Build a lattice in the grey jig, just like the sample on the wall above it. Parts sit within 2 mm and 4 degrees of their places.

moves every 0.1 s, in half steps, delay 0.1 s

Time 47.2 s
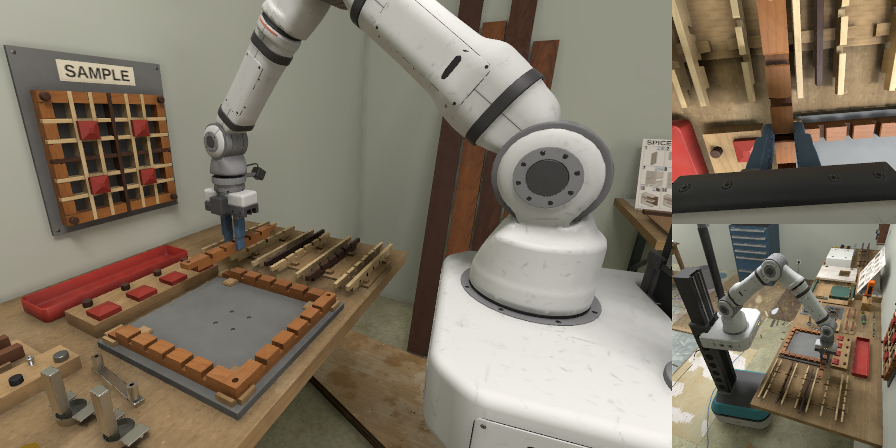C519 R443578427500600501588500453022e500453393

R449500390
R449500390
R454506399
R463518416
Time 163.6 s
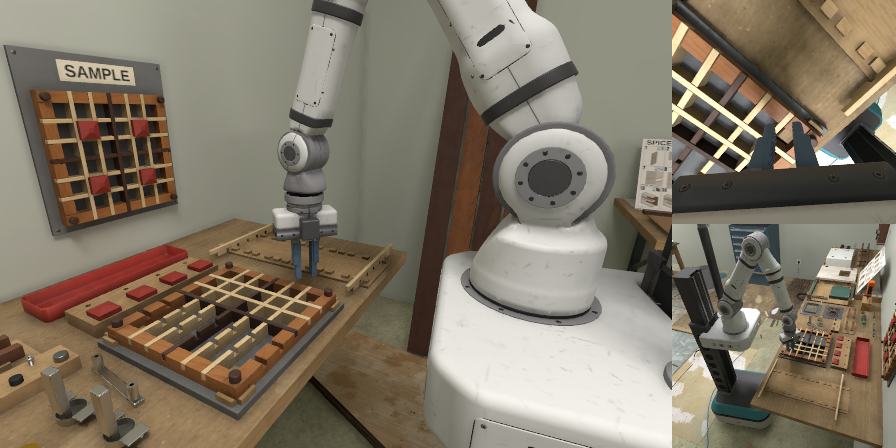C519 R490579403500600500597500525019e520434383

R548498537500538500500
R549498535500540500500
R549500535500540500500
R549500535500540500500
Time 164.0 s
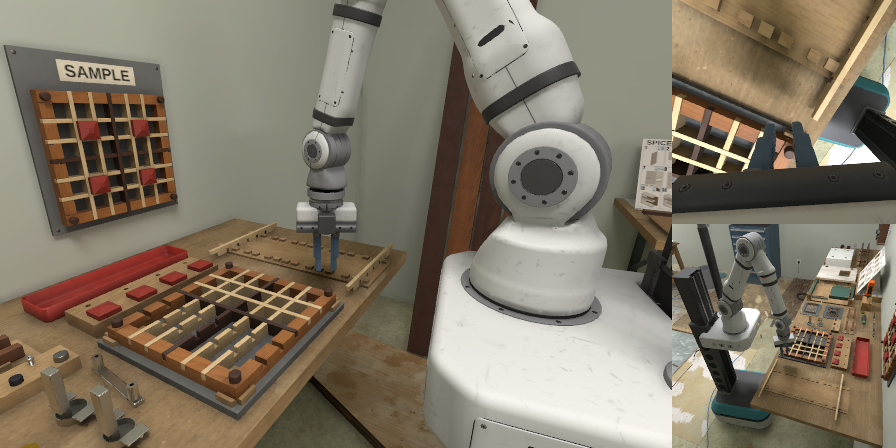C519 R500579410500600499600500498019e526433388

R550500538502540498500
R549500535502540498500
R549500535500538500500
R545500535500534500500
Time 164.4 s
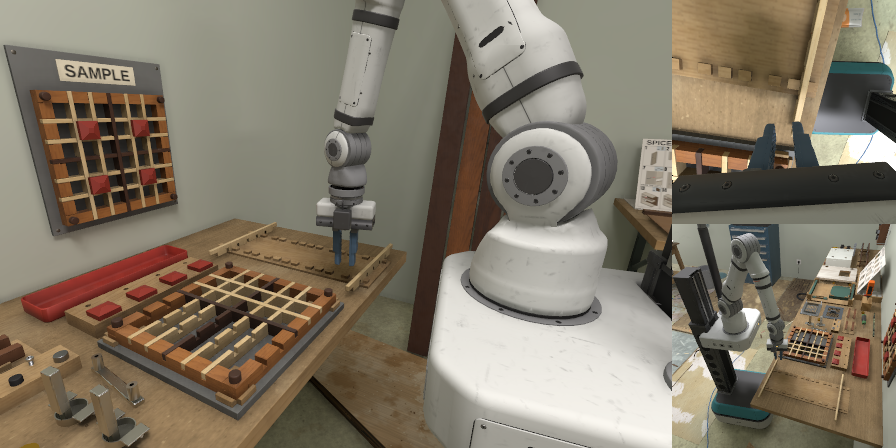C519 R509579417500600500596500471019e531433392

R539502530500530500500
R528510521502524500500
R521516514500518500500
R511512507
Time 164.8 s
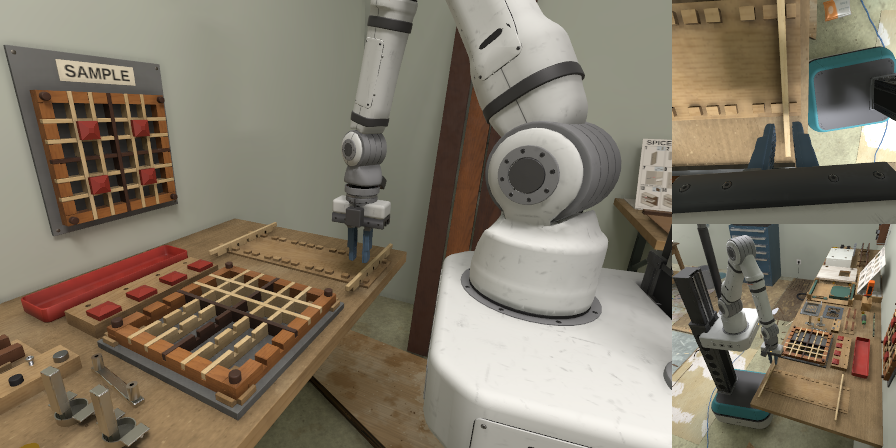C519 R516581422500600500589500455019e534434397

R504506504
hold
hold
hold
R507508513
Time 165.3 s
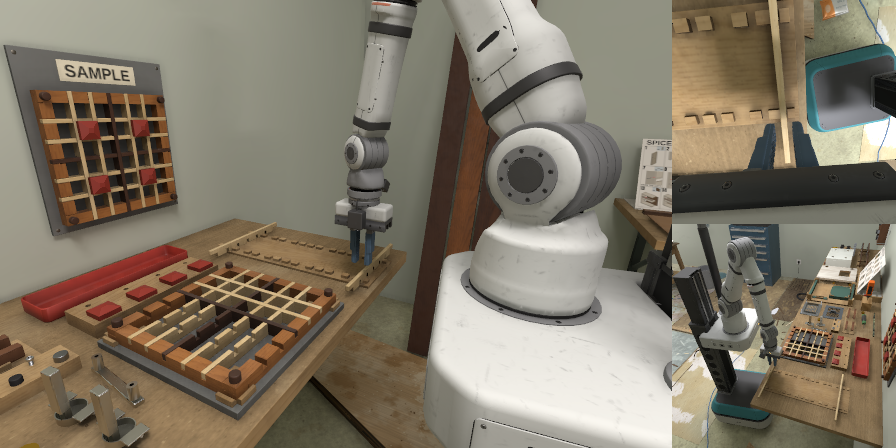C519 R516581422500600500589500454019e534434398

R515518528
R522528543
R523532545
R518534536
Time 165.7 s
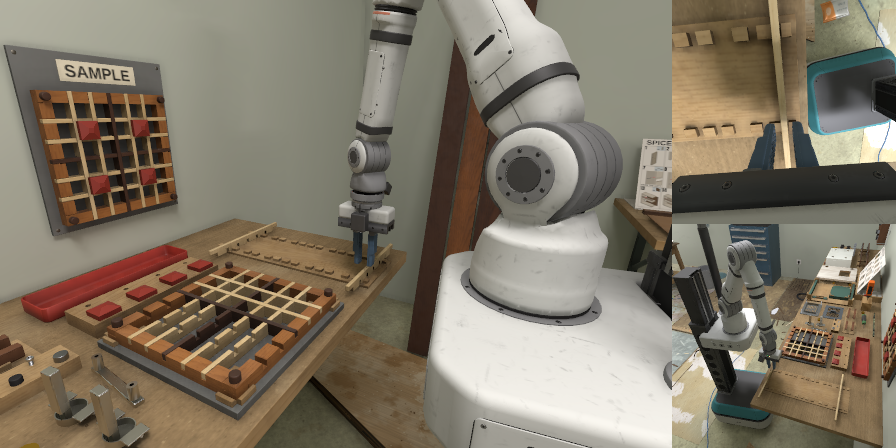C519 R519585428500600500589500454019e534439405

R514532524502500498500
R507524513
R504516504
hold
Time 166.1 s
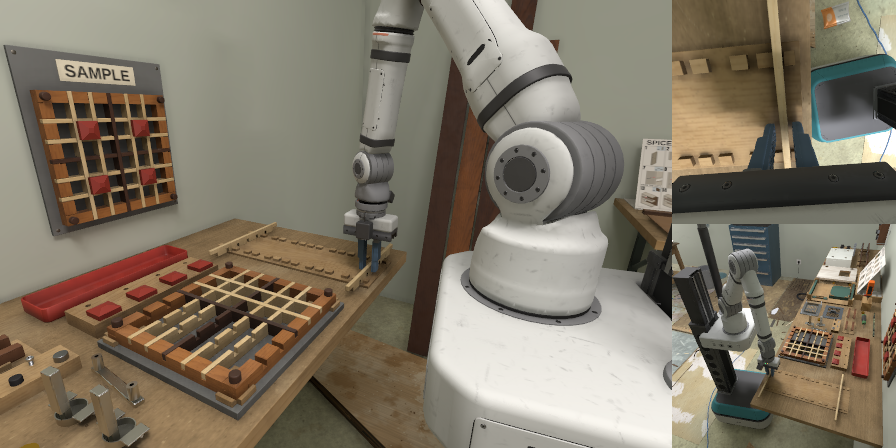C519 R521591433501600500589500454019e533443411

hold
R500500500
R500500500500500500481
hold
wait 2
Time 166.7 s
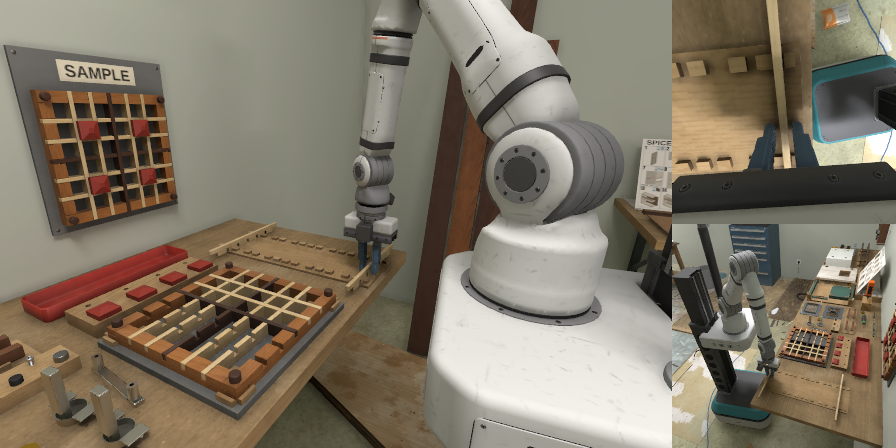C519 R522592433501600500589500454019e533443411

hold
hold
hold
hold
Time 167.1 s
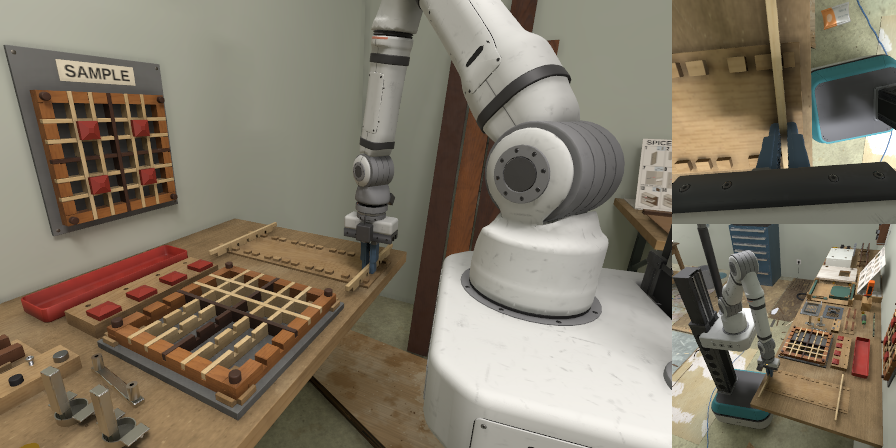C519 R522592433501600500589500453007e533443411

R500498500
R500488500
R500474500
R498454500
R494440495500496500500
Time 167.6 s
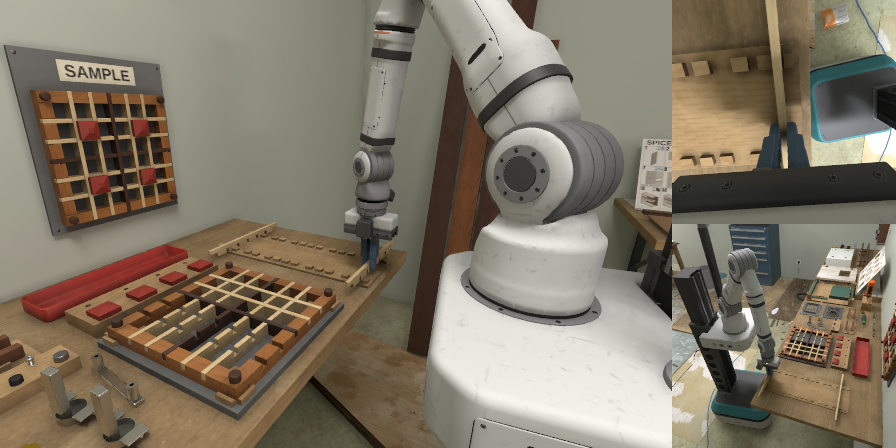C519 R521587433501600500589500454007e535440407

R478442478500486500500
R458454459500472500500
R443474448500462500500
R439490445498458500500
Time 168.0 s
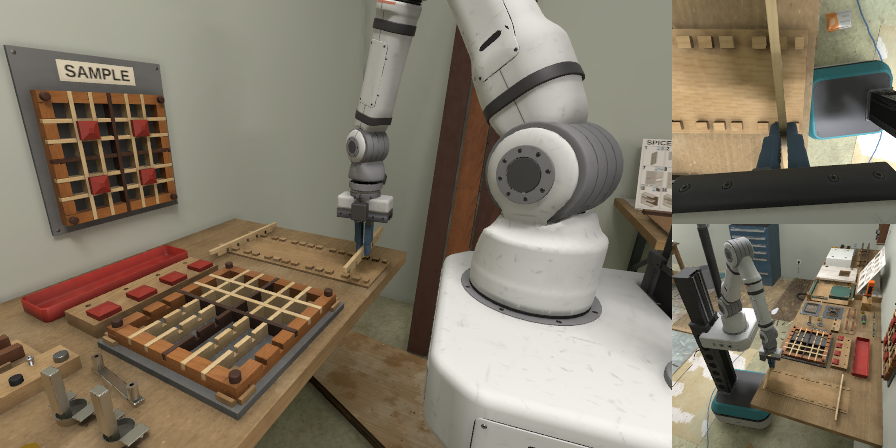C519 R514578426501600501595500469007e535433396

R442500444498458500500
R439502445498458500500
R440500443500458502500
R438500443500458502500
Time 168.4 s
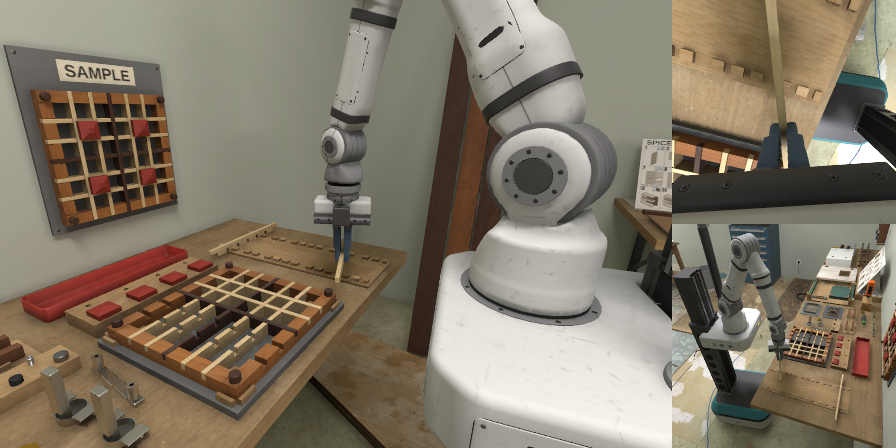C519 R503578415501600500600499498007e528433390

R440500443500458502500
R440500443498458500500
R439500445498460500500
R440498443498460500500
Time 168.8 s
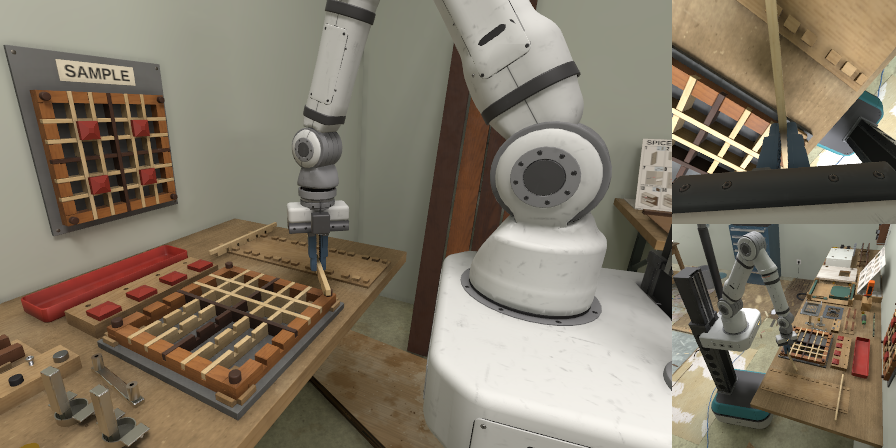C519 R490578404501600500596499526007e521434383

R440498443500458500500
R440500443500458500500
R439500445500458502500
R440500443498458502500
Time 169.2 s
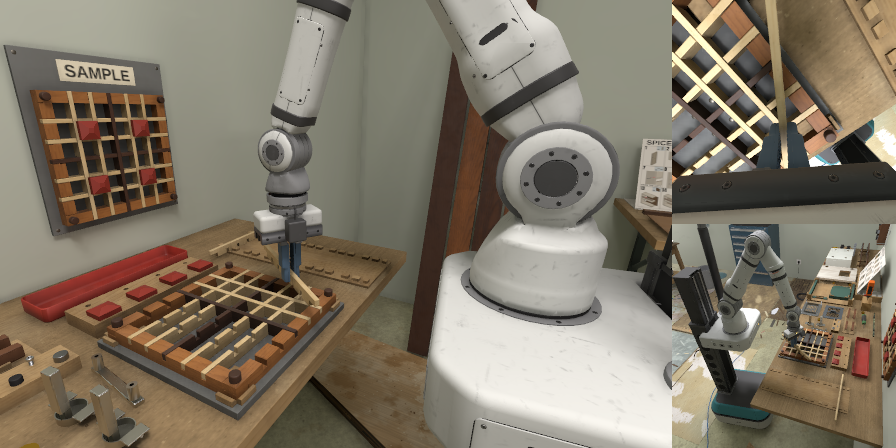C519 R478578393501600501585499553007e515435376

R440498443498458500500
R440500443500458500500
R439500445500458500500
R441502446500460502500
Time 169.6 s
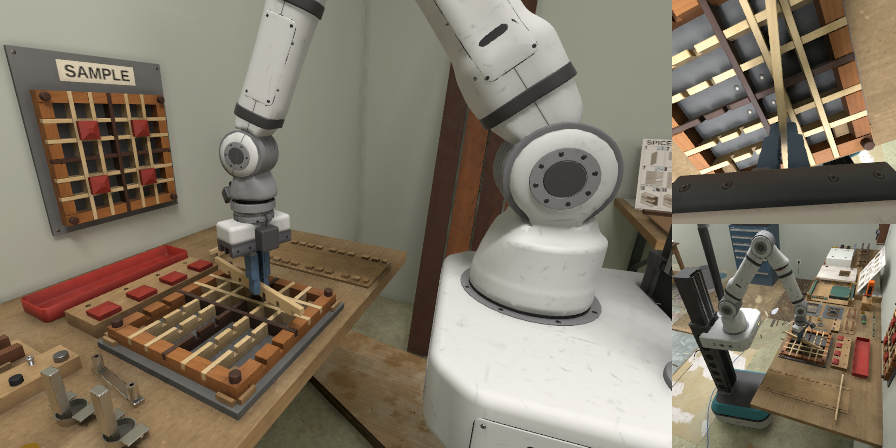C519 R466578381501600501566499575007e509437369

R449506452498464500500
R458514461498470500500
R473522473500480500500
R484524484500488502500
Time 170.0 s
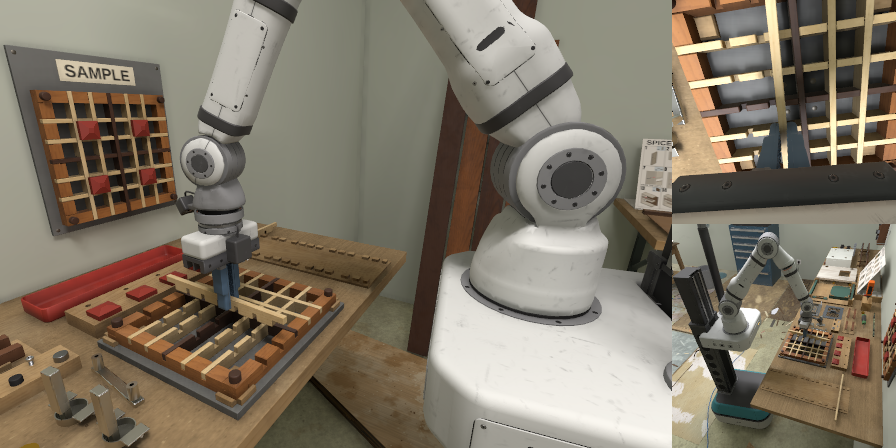C519 R457580373501600500549499587007e503441365

R493516493
hold
R500500500
hold
hold
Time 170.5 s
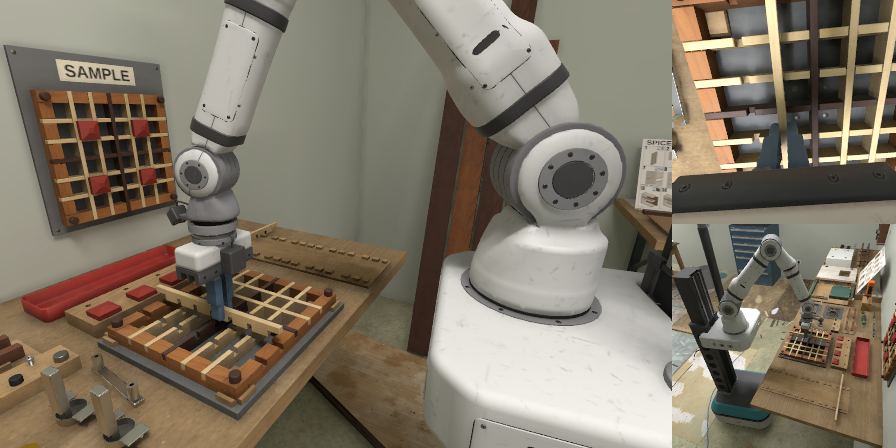C519 R457583372500600500547500588007e501442365

R500502500
R500508500
R500512500
R500512500
R500510500
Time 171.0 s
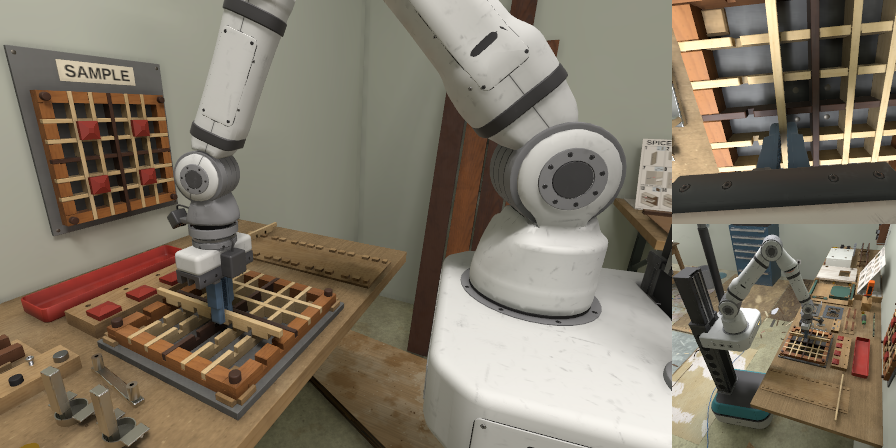C519 R457585372500600500547500588007e500444365

R500512500
R500512500
R500512500
R500512500
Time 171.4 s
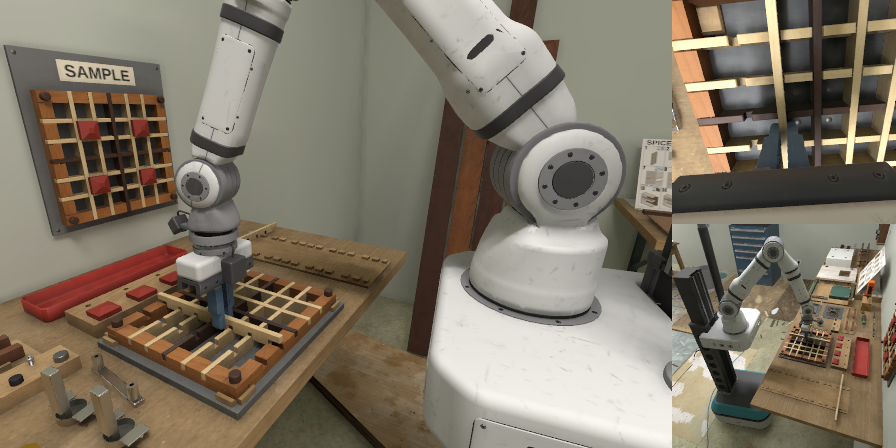C519 R456587372500600500547500588007e498445365

R502512500
R500512500
R500512500
R500512500500500498500
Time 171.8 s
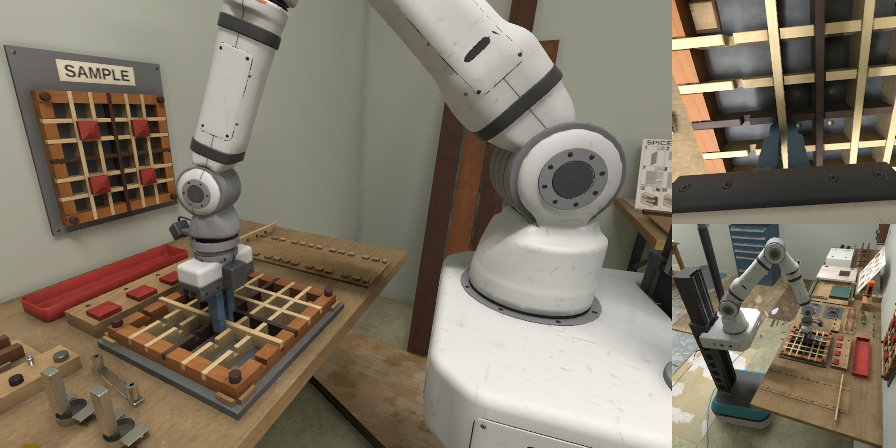C519 R456590372500600500547500588007e496447365

R500510500
hold
hold
R500500500500500500500
hold
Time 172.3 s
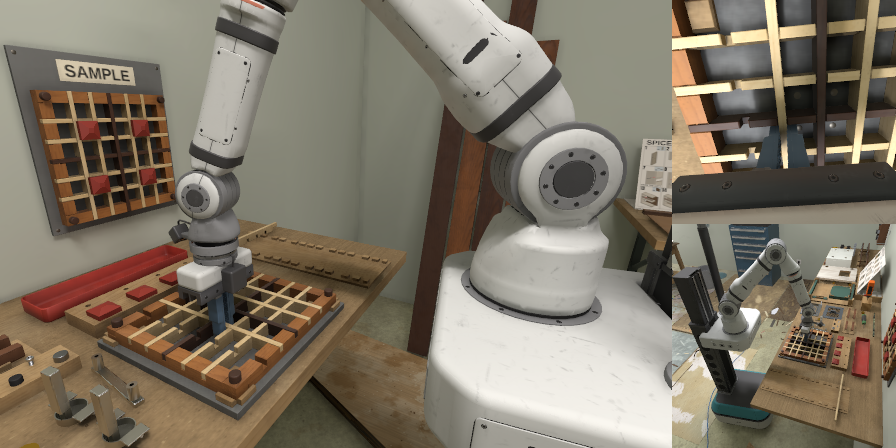C519 R456590373501600500547500588007e496447365

hold
hold
R500500500500500500510
R500500500500500500509
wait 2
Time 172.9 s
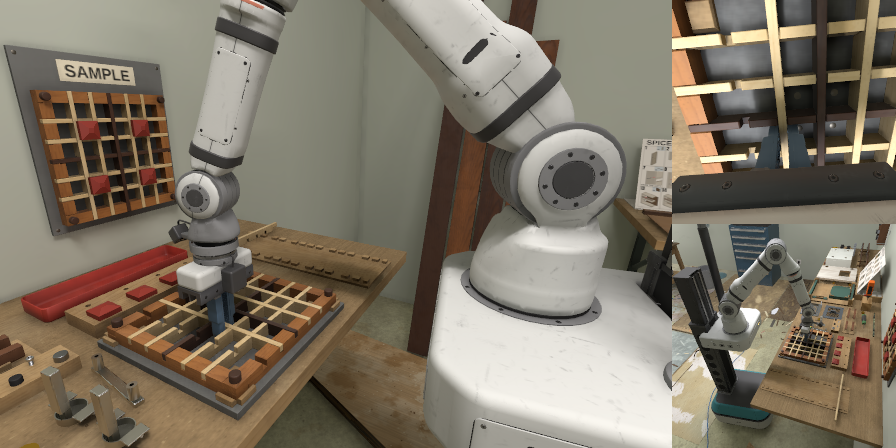C519 R456590373501600500547500588016e496447365

R500498500
R502486500
R502472500
R499450506500504500500
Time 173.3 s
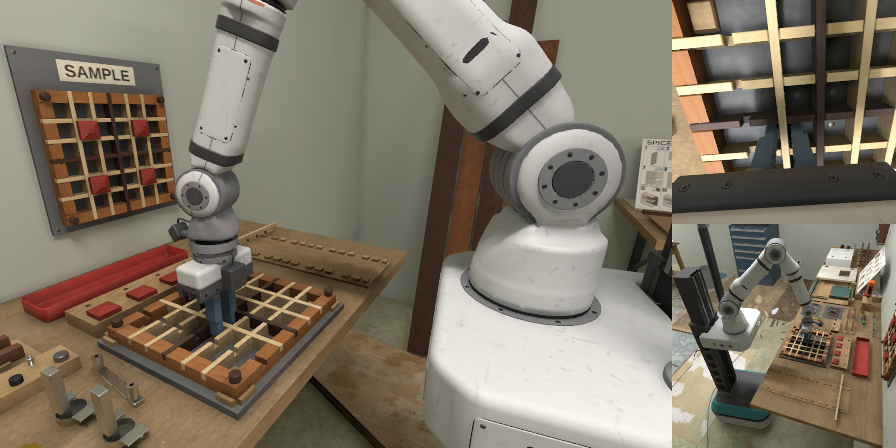C519 R456588373501600500547500588016e498446365

R496440518500510500503
R489452545500522500500
R485476569500532500500
R477492582500538500500
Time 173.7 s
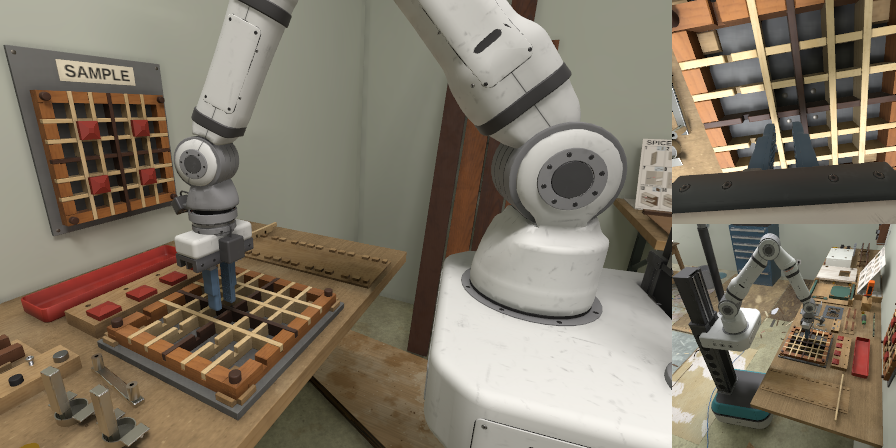C519 R455579380500600500558500581019e503442369

R477498584500540500500
R479498582500540500500
R479500582500540500500
R477500584500540500500
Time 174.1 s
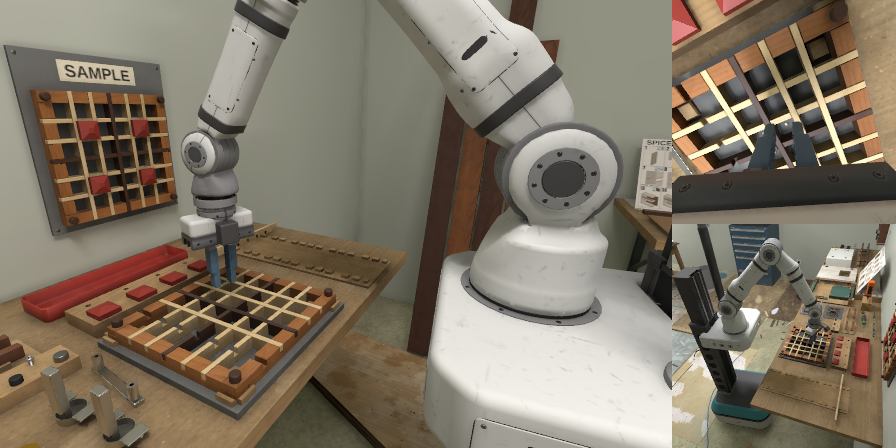C519 R450579397501600499578500562019e502445377

R479500584502540500500
R479498584502540500500
R479498582502540500500
R479500582500540500500
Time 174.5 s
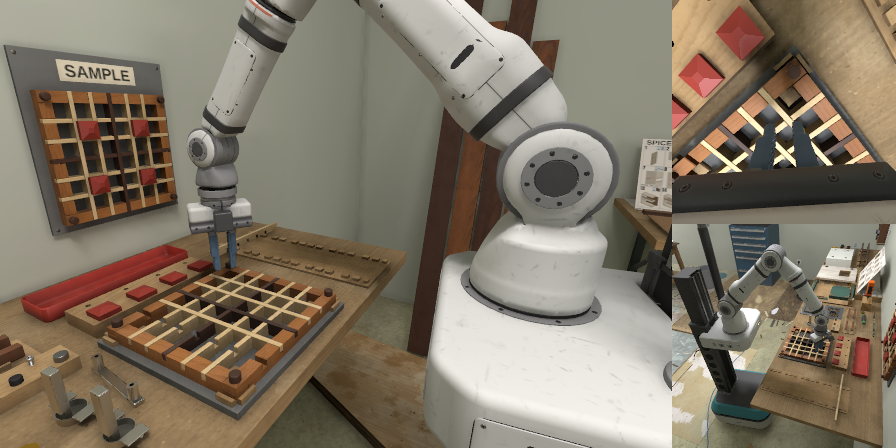C519 R446578414501600500592499538019e500449386

R479500582500540500500
R477500584500538500500
R479498584502538500500
R479500582502540500500
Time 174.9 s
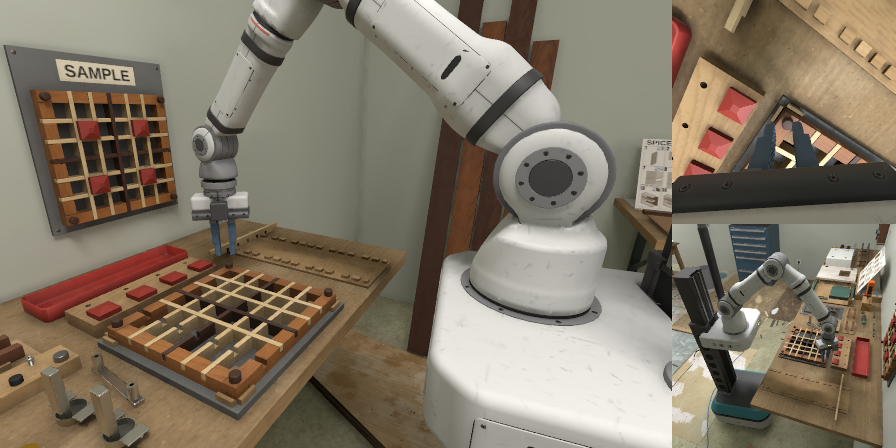C519 R442579430501600500599499512019e499456395

R479498582502540502500
R479500582500540502500
R479500584500540500500
R477500582500540500500
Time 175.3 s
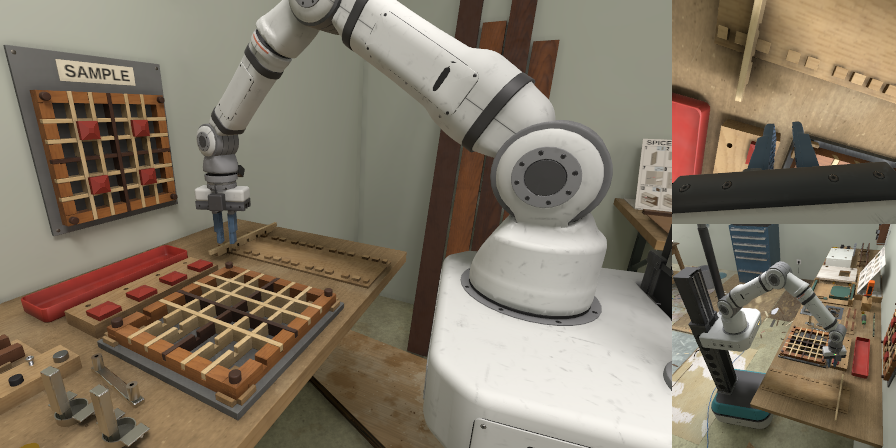C519 R437579447501600499599499484019e497464403

R477500582502538500500
R480500574502536500500
R485502567502532500500
R487508549502524502500
